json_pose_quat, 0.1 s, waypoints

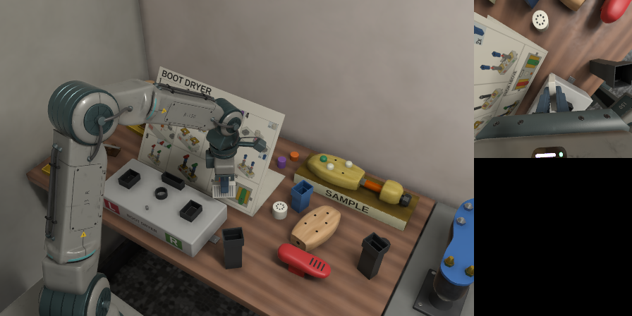R 519 -25 139, -1 0 -100, -79 -62 1, 11. Base. Camera -182 -562 1059, 60 42 -68, 58 -81 1
{"arm": {"position": [0.519, -0.025, 0.139], "rotation": [0.003, 0.899, -0.438, -0.002], "gripper": 0.011}, "base": [0.000, 0.000, 0.000]}

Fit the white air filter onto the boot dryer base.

{"arm": {"position": [0.507, 0.098, 0.159], "rotation": [0.001, 0.802, -0.598, -0.001], "gripper": 0.008}}
